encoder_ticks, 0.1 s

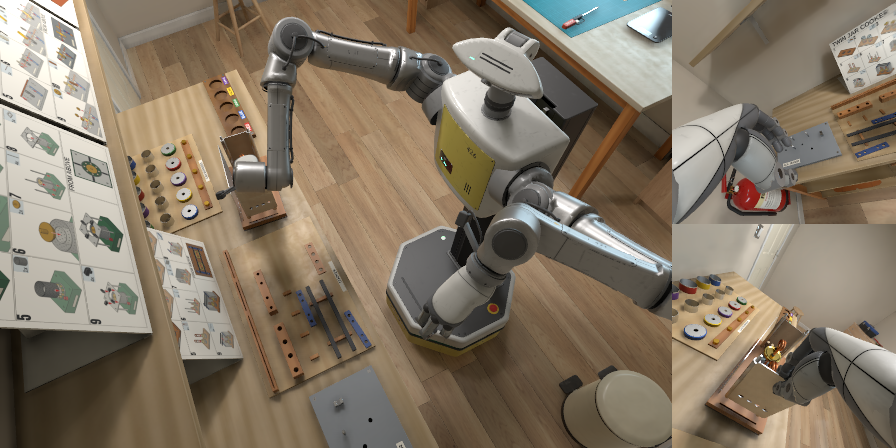R joints 110 48 -114 101 97 -100 160, 647 -277 1055, -2 -12 -99, -9 -99 12, 0, tips 17 41 134, 25 56 136, 7 56 133, -11 44 63. L joints 47 115 -8 144 100 -82 75, 426 362 1254, 0 0 -100, -96 -26 0, 35, tips 14 -25 134, 26 -77 136, 7 -77 135, -11 -43 71. Torso joints 724. Base. Camera 659 554 2061, -15 -50 -85, -90 42 -8
3303,2592,748,3201,3157,914,3868,0,17,41,134,25,56,136,7,56,133,-11,44,63,2578,3352,1961,3687,3182,1115,2900,35,14,-25,134,26,-77,136,7,-77,135,-11,-43,71,724,0,0,2048

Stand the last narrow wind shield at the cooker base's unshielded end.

3301,2610,758,3205,3153,933,3857,0,18,44,134,26,58,137,7,55,133,-11,44,64,2578,3352,1961,3687,3183,1115,2900,35,14,-25,134,26,-76,136,7,-77,135,-11,-43,71,724,0,0,2048
